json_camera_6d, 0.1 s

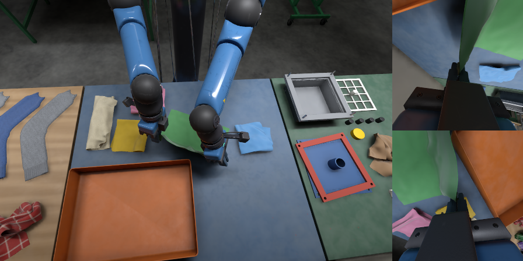R -142 25 627, -7 58 81, -30 76 -57, 6. L 96 107 614, 34 61 72, 30 -79 53, 6. Base. Camera 704, 6 -39 -92
{"right": {"position": [-0.142, 0.025, 0.627], "rotation": [0.951, 0.286, -0.118, -0.301, 0.763, -0.573], "gripper": 0.006}, "left": {"position": [0.096, 0.107, 0.614], "rotation": [-0.891, -0.042, 0.452, 0.305, -0.794, 0.526], "gripper": 0.006}, "base": [0.000, 0.000, 0.000]}

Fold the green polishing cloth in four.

{"right": {"position": [-0.139, 0.016, 0.630], "rotation": [0.951, 0.286, -0.116, -0.297, 0.748, -0.594], "gripper": 0.006}, "left": {"position": [0.099, 0.097, 0.617], "rotation": [-0.895, -0.034, 0.445, 0.302, -0.780, 0.548], "gripper": 0.006}, "base": [0.000, 0.000, 0.000]}
